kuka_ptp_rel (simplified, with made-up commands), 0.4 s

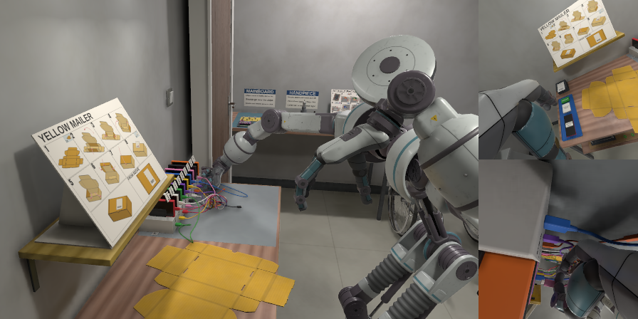R joints -66 129 16 46 -126 -104 62, 734 -552 105, 43 72 54, -13 64 -76, 0, tips 26 49 134, 30 65 136, 9 56 78. L joints 27 82 49 130 92 -102 35, 457 449 479, 0 0 -100, -100 0 0, 119, tips 21 14 152, 30 -130 154, 6 -130 154. Torso joints 421. Base. Camera 730 1137 825, -9 -93 -35, -100 9 2

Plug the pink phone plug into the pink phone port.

R: PTP_REL {A1 0.00, A2 5.16, A3 -12.94, A4 -2.68, A5 11.84, A6 -5.77, A7 -1.77}
R: GRIP(0.1)
R: SET_thumb({thumb_x 1.4, thumb_y 3.6, thumb_z -2.7})
R: SET_index({index_x 1.5, index_y -3.1, index_z -2.7})
L: PTP_REL {A1 0.04, A2 -0.01, A3 0.06, A4 0.14, A5 0.05, A6 -0.08, A7 0.11}
